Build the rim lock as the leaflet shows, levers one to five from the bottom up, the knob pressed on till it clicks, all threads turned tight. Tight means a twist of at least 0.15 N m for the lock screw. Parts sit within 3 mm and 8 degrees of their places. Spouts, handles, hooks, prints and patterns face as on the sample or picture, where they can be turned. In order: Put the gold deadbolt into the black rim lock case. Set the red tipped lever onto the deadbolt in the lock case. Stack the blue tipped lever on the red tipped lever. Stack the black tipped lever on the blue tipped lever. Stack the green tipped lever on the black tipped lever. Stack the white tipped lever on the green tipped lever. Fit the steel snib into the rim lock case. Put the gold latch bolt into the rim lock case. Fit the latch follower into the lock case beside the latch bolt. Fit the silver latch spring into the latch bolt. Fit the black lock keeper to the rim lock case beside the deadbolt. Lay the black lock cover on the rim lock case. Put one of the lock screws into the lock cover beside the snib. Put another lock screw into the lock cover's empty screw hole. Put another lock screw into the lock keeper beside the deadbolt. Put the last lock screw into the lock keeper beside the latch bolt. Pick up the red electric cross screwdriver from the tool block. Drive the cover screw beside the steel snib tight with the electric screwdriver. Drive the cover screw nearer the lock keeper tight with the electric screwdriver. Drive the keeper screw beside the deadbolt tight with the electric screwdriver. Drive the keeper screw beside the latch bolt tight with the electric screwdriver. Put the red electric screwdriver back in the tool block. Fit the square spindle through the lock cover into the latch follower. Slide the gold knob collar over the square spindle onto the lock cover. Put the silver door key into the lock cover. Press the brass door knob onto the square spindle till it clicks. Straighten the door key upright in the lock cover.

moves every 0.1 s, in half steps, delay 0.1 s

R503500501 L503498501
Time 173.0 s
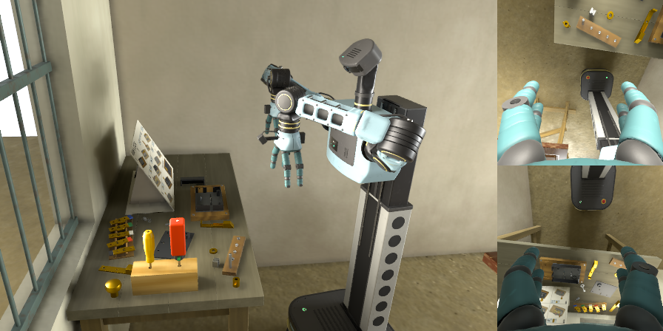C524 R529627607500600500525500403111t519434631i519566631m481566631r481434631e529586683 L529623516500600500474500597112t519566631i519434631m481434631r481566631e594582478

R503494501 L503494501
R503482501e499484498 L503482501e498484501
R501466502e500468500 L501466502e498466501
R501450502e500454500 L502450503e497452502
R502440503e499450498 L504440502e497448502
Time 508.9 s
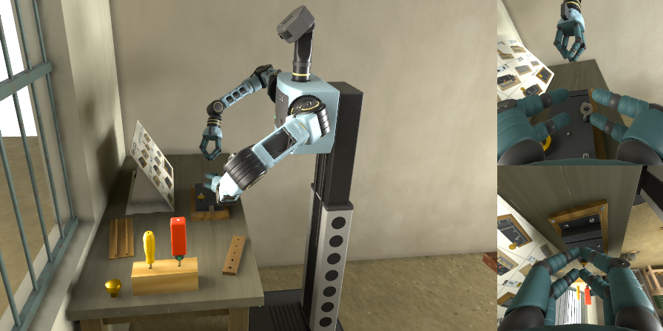C524 R460668651492582443599500486000t518494631i519507630m481505630r481492631e523593723 L474672606483525595598517513026t519521609i519479609m481479609r481521609e499610496

L497488485430502488500
L500488486427502488500
Rr500503499 L499488484425500487500
L499490484425500487500
L497492485423500488500
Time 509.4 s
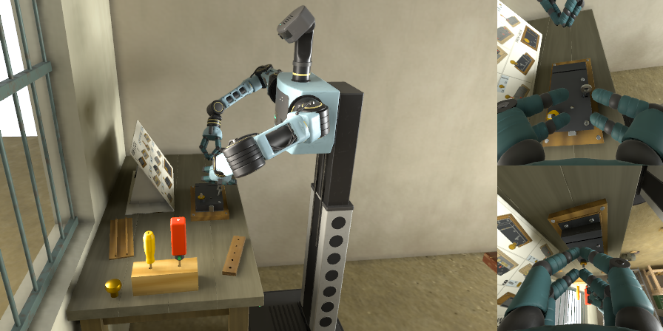C524 R460668651492582444599500486000t518494631i519507630m481505630r481492630e523593723 L473671602488572568599512504026t519521609i519479609m481479609r481521609e496600497

L496492486423500488500
L496492486423500488500
L494494483425498487500
L491498468431484485500
L487504447442468485500
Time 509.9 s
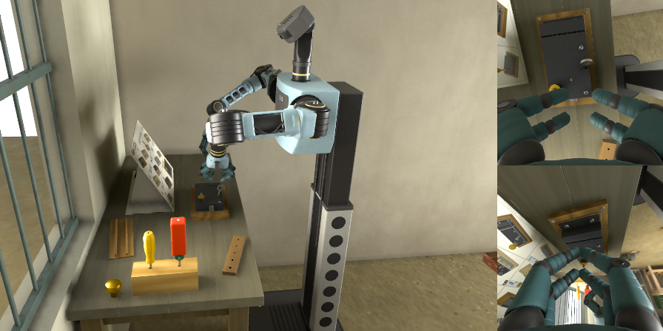C524 R460668651492582443599500486000t518494631i519507630m481505630r481492630e523593723 L471670597497598518600503502026t519521609i519479609m481479609r481521609e484587517

L481512424462448489500
L475520407478436493500e509490473
L474524398492428495500
Ri500497499 L473524396497426499500
L474522398500424500500
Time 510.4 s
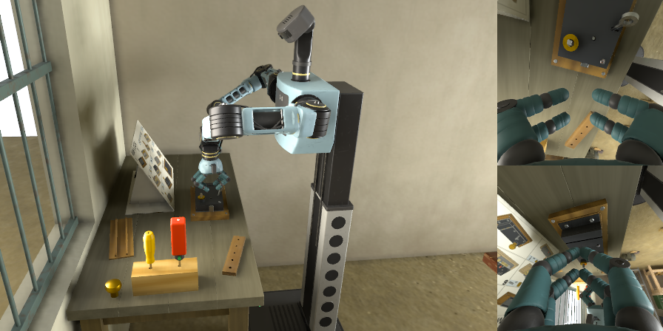C524 R460668651492582444599500486000t518494631i519507631m481505630r481492630e523593723 L466674577500600501588499548026t519521609i519479609m481479609r481521609e487585511

L474522398498424501500
L474522398498424501500
L474524398500426500500
L475522399500428500500
L474522402500430500500e532506458
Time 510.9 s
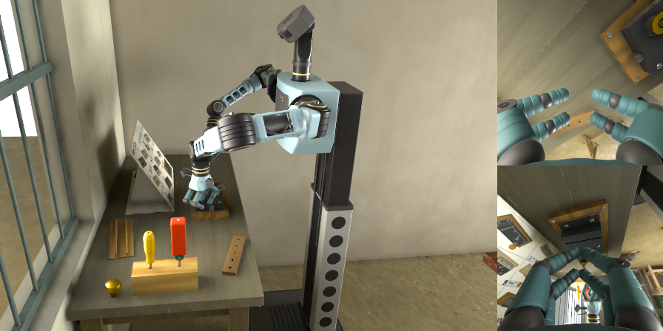C524 R460668651492582443599500486000t518494631i519507631m481505630r481492630e523593723 L460680555500600501546499589026t519521609i519479609m481479609r481521609e495587497

L478518414498438501500
L482514428498448501500
L489510450498464501500
L494506468500476500500
Rr500504499 L498504482
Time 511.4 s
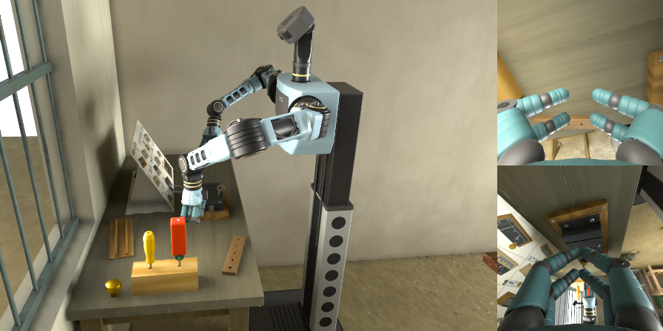C524 R460668651492582443599500486000t518494631i519507631m481505630r481492630e523593723 L456683540500600501511499599026t519521609i519479609m481479609r481521609e500588491

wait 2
Ri500497498
hold
B501500500
B507500500
B518500499
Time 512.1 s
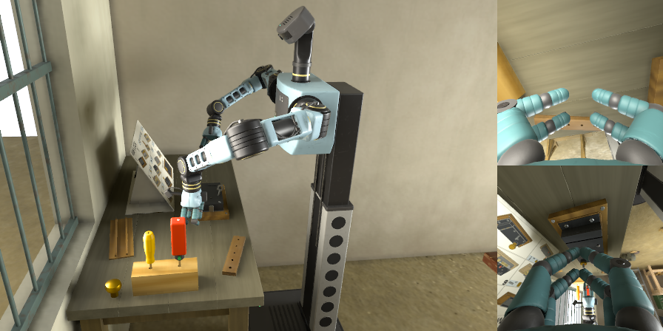C524 R460668651492582443599500486000t518494631i519507630m481505630r481492631e522593723 L455683539500600501509499600026t519521609i519479609m481479609r481521609e499589490

B530499499
B540499498
L492504498499500498500 B546499498
B549499498
B547499499
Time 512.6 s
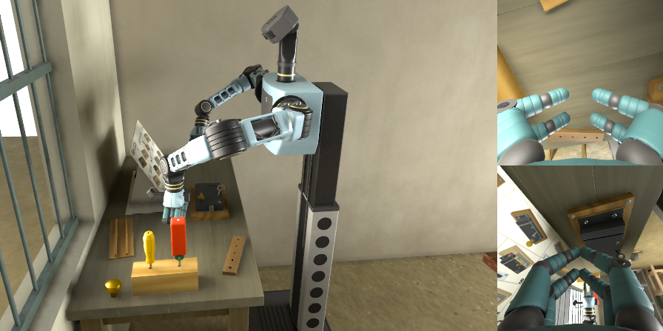C524 R441668649492582444599500485000t518494631i519507630m481505630r481492631e502593720 L435683537500600500510500600026t519521609i519479609m481479609r481521609e477589489

B541499499
B532500499
B521500499
B509500499
L507496500
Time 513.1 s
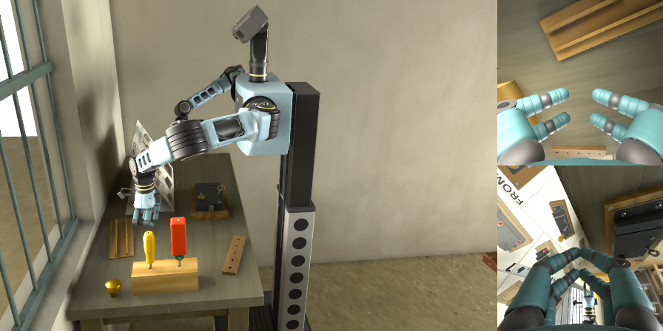C524 R423668648491582444599500485000t518494631i519507630m481505630r481492631e488593719 L417683536500600500510500599026t519521609i519479609m481479609r481521609e462588487

Rr500503499
hold
hold
Rr500503498
hold
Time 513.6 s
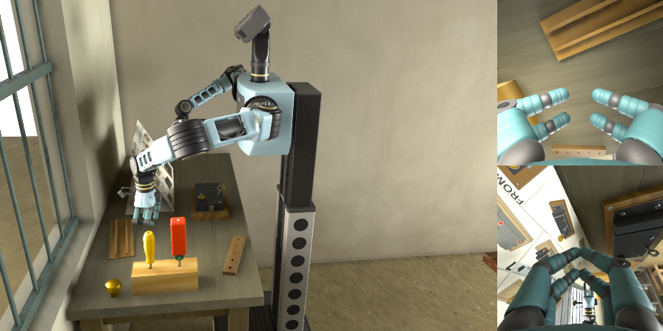C524 R424668648491582444599500485000t518494631i519507630m481505630r481492631e487593719 L418683536500600500510500599026t519521609i519479609m481479609r481521609e462589487

hold
Ri500496499r500503499
hold
hold
hold
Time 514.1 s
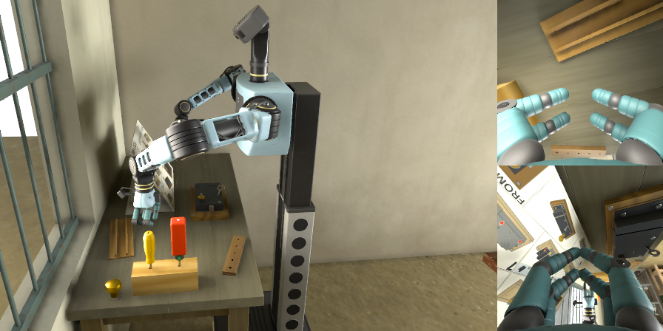C524 R424668648491582444599500485000t518494631i519507630m481505630r481492630e488593719 L418683536500600500510500599026t519521609i519479609m481479609r481521609e462588487

Lt500501503i500498503m500498503r500502503
Lt500511513i500489513m500489513r500511513
Lt500525520i500472521m500472521r500527521
Lt500538517i500462518m500462518r500537518
Lt500532509i500467510m500468510r500532510
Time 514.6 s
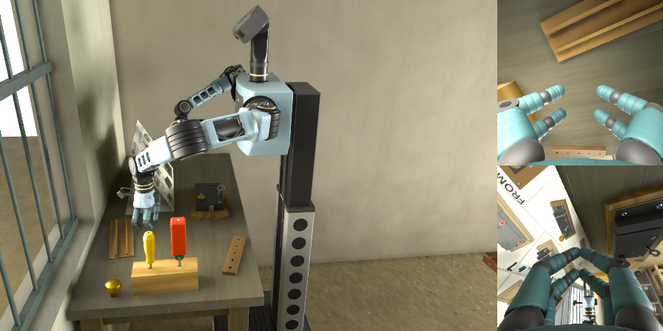C524 R424668648491582444599500485000t518494631i519507630m481505630r481492630e488593719 L418683536500600500510500599062t519540627i519462626m481461626r481538626e462588487

Lt500518502i500479502m500479502r500521502
Lt500506499i500491499
hold
Lm500499500
L501500494t500489500i500511500m500512500r500488500
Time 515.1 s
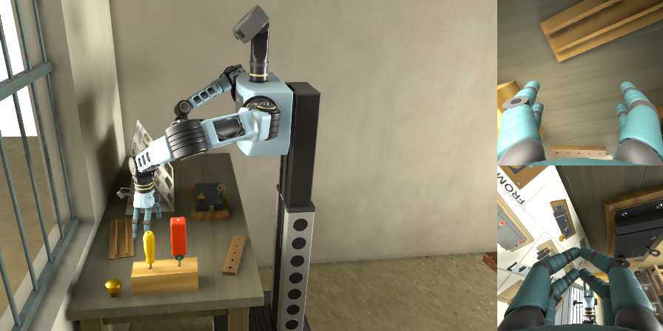C524 R424668648491582444599500485000t518494631i519507630m481505630r481492630e488593719 L418683536500600500510500599112t519565631i519434631m481434631r481566631e462588487

L500500486t500487500i500512500r500488500
L495500470t500488500i500511500m500511500r500489500
L492500451t500488500i500510499m500510499r500490499
Ri500497499 L486502428t500488500i500511499m500511499r500490499
L481504405t500488500i500511500m500511500r500490500
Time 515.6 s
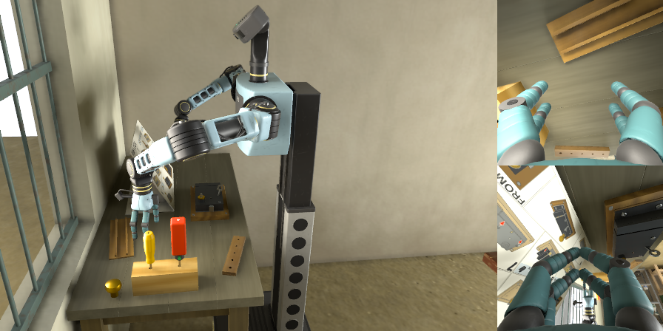C524 R424668648491582444599500485000t518494631i519507630m481505630r481492630e488593719 L416683530500600500510500599081t519547631i519450631m481450631r481550631e465589484

L478504390500498500500t500488500i500512500m500512500r500489500
L475504380t500489500i500512500m500512500r500488500
L475504378t500495500i500512500m500512500r500489500
L474504376t500496500i500505500m500505500r500495500
L475504380i500505500m500505500r500495500e513506491
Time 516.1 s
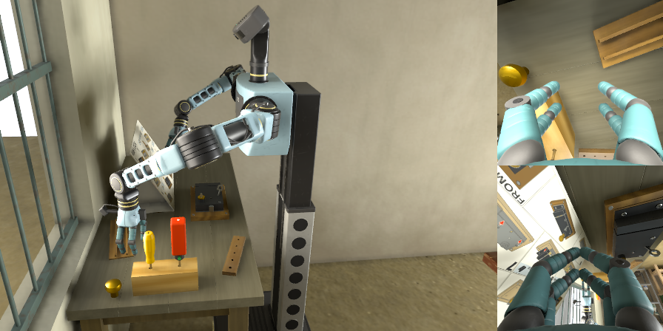C524 R424668648491582444599500485000t518494631i519507631m481505630r481492630e488593719 L411684505500600501509499600050t519532631i519467631m481466631r481535631e472591478

Rr500504499 L476504382t500496499i500505499m500505499r500495499
L478506393498498501500t500489498i500517497m500517497r500483497
L482508409t500501500i500501500m500501500r500498500
Ri500497498 L486512435t500503501
L493518464t500505501i500493501
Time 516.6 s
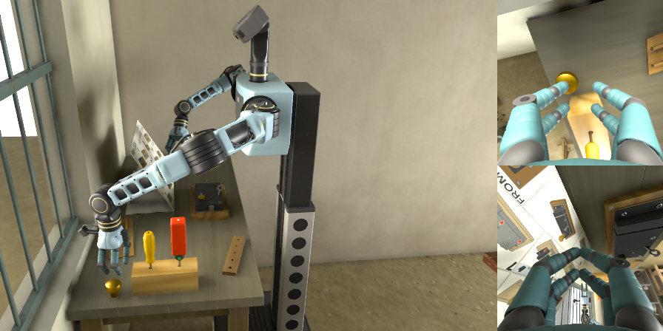C524 R424668648491582444599500485000t518494631i519507631m481505630r481492631e488593719 L406686481501600501509499600035t519527631i519475630m481475630r481525630e472594478

L497516485
hold
hold
hold
hold
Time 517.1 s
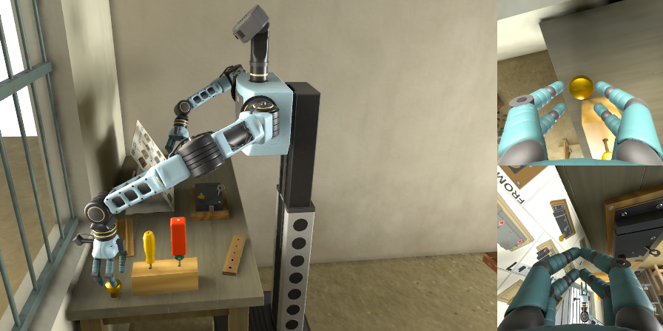C524 R424668648491582444599500485000t518494631i519507630m481505630r481492631e488593719 L405689478500600500509500600043t519530631i519470631m481470631r481530631e472596479

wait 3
Rr500503498
hold
L501500502
Rr500503499
hold
hold
Ri500496499 L504506502
L502514503
L502528503
L501538502
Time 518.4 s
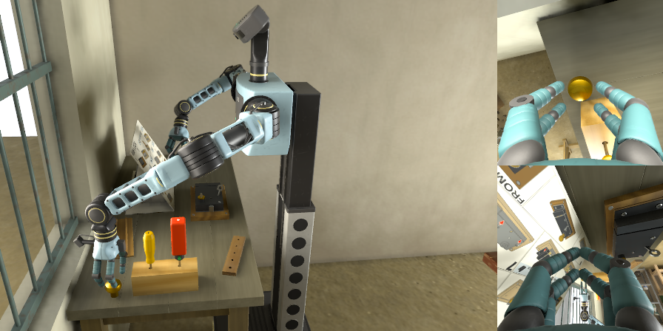C524 R424668648491582444599500485000t518494631i519507630m481505630r481492630e488593719 L405691478500600500509500600043t519530631i519470631m481470631r481530631e471597479

L501538502
L503528501
L503516501
hold
hold
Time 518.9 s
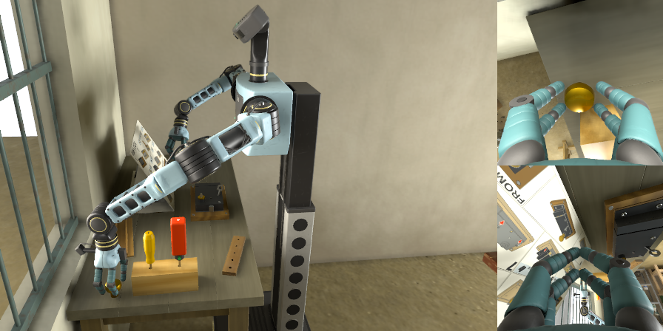C524 R424668648491582444599500485000t518494631i519507630m481505630r481492630e488593719 L405697478500600500509500600043t519530631i519470631m481470631r481530631e469600481

Lt500495500i500505500m500505500r500495500
hold
Lt500495500m500505500r500495500
Lt500495500i500505500m500505500r500495500
Lt500495500m500500501r500495500
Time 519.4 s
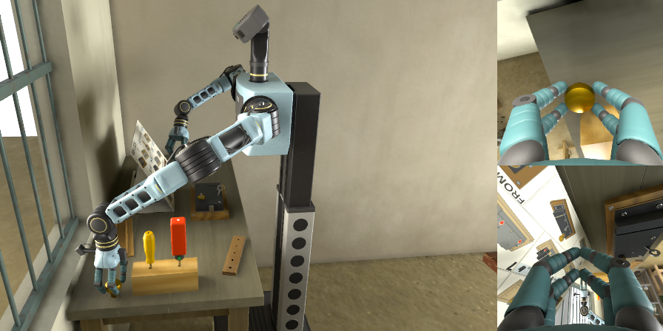C524 R424668648491582444599500485000t518494631i519507630m481505630r481492630e488593719 L405697478500600500509500600033t519524631i519475631m481475631r481524631e469600481

Rr500504499 Lt500499500i500501500m500502500r500498500
Lt500495498i500508498m500510497r500492498
Lt500491497i500515496m500517495r500486496
Ri500497499 Lt500490497i500516495m500517495r500484495
Lm500516495
L503496501i500515495r500484494
L503490501
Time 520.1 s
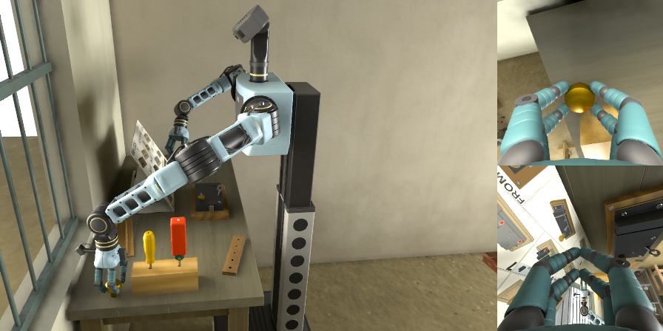C524 R424668648491582444599500485000t518494631i519507631m481505630r481492631e488593719 L405697478500600500509500600028t519521631i519477631m481477631r481522631e469600481

L501478502i500515495m500516495r500484494
L502460511t499491497i500516495
L505446526
L513444561i500517494m500517494r500484494
L518452591e503460493
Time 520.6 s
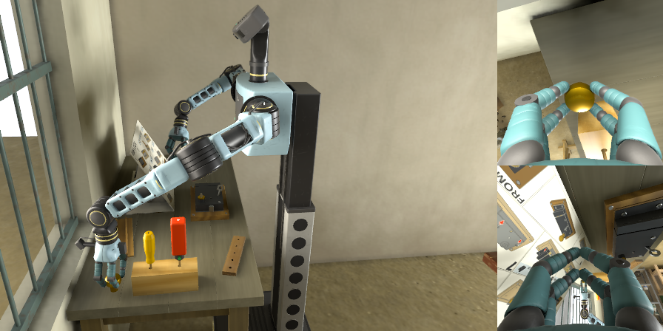C524 R424668648491582444599500485000t518494631i519507631m481505630r481492631e488593719 L405690481500600500509500600028t519521630i519477631m481477631r481521631e472595478

L522458615
Rr500503498 L521460624500498500500
L525462627
L527464626
Rr500503499 L535468623
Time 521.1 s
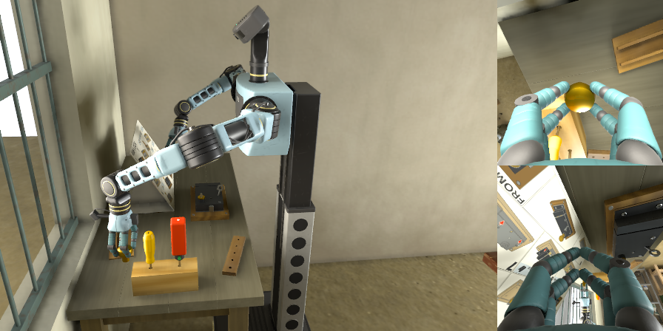C524 R424668648491582444599500485000t518494631i519507631m481505630r481492630e488593719 L409681506499600499508501600027t519521630i519477630m481478631r481521631e470588479

L544470622502498499500
L554476620e473482525
L562480617e471480529
L565484615
L567484614502498499500
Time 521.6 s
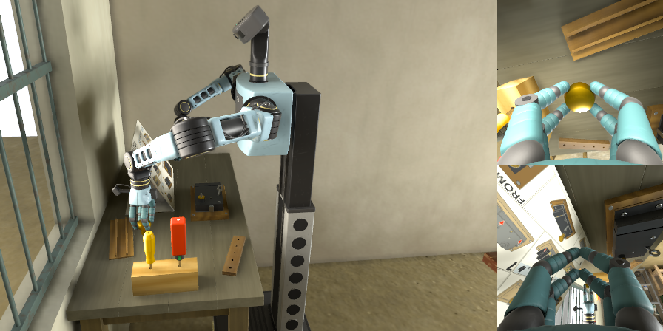C524 R424668648491582444599500485000t518494631i519507631m481505630r481492630e488594719 L420676533500600499507501600027t519521630i519477630m481478631r481521631e465584485

L567484614
L567486614
L569486613
L569486613
L569484613502498499500
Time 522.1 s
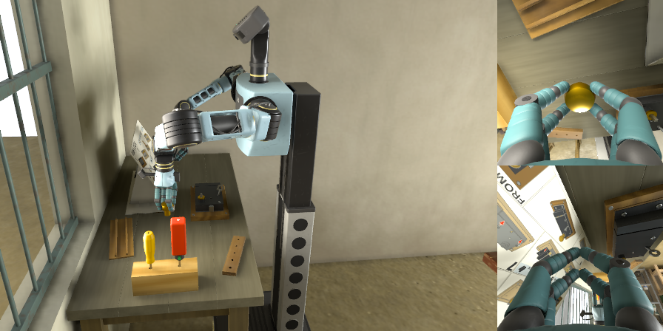C524 R424668648491582444599500485000t518494631i519507631m481505630r481492630e488594719 L434672559500600499506501600027t519521630i519477630m481478631r481521631e455583496

L569484613
L568484611e458500597
L568484611
L564484606503498501500
Rr500504499 L560488599
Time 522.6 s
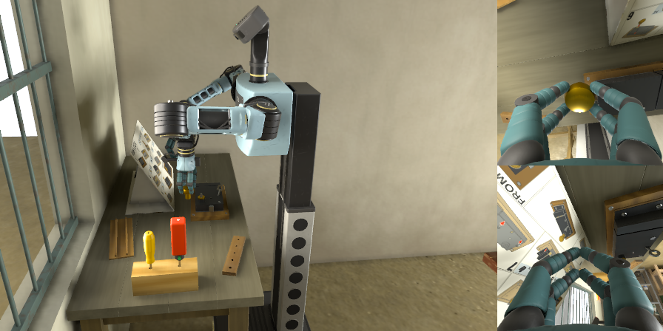C524 R424668648491582444599500485000t518494631i519507631m481505630r481492630e488593719 L449669585500600499505501600027t519521630i519477630m481478631r481521631e446583517

L545502576
L533516550
L518522524
L507520507
L503512501500500500500
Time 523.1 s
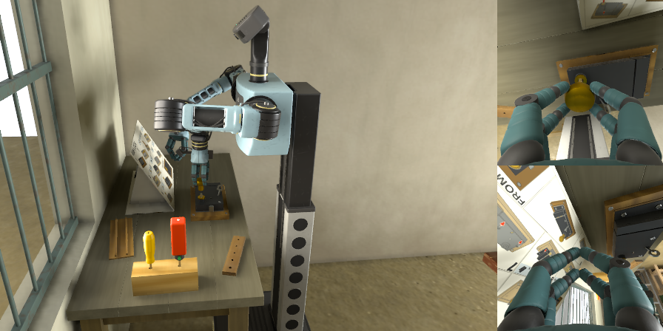C524 R424668648491582444599500485000t518494631i519507631m481505630r481492631e487593719 L456671598500600500504500600027t519521630i519477630m481478631r481521631e444587529

Rt500503499i500496498
hold
hold
Rt500502499
hold
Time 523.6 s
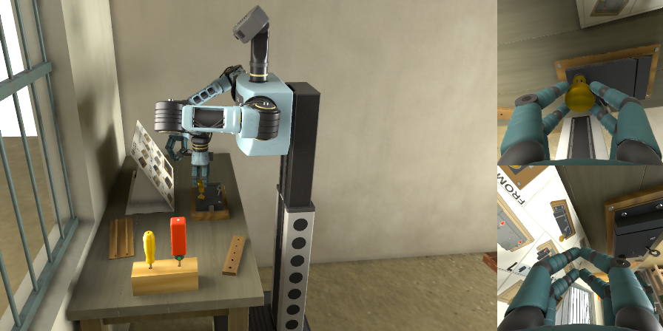C524 R424668648491582444599500485000t518494631i519507630m481505630r481492631e488594719 L456672599500600500504500600027t519521630i519477630m481478631r481521631e444587530

hold
Ri500497499
hold
hold
Rr500503498
hold
L502500496
Rr500503499
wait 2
L501502497
L498508497501500497500
L498512497
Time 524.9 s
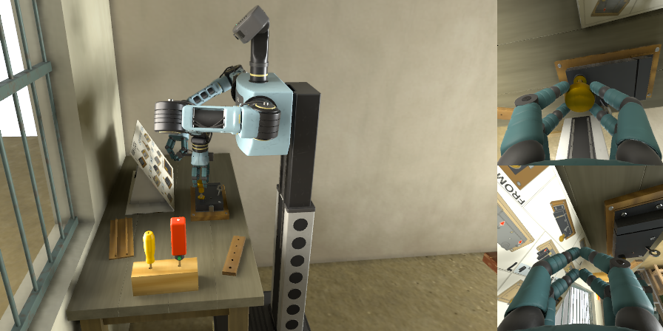C524 R424668648491582444599500485000t518494631i519507630m481505630r481492630e488594719 L456673598500600500504500600027t519521630i519477630m481478631r481521631e444587529

L501516497
L503516498
L503514498
L502508499
hold
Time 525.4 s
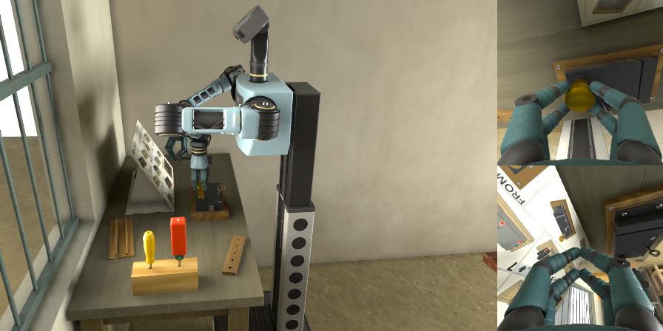C524 R424668648491582444599500485000t518494631i519507630m481505630r481492630e488594719 L456677598501600500504500600027t519521630i519477630m481478631r481521631e444590530

hold
hold
L503498498
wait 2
Rr500504499
hold
Lt500488496i501521492m501522491r501479492
L502502499t500478491i501534483m501535482r501466483
L502506499t499473487i500541475m500542474r500459475
L503508498t499473486i500541474
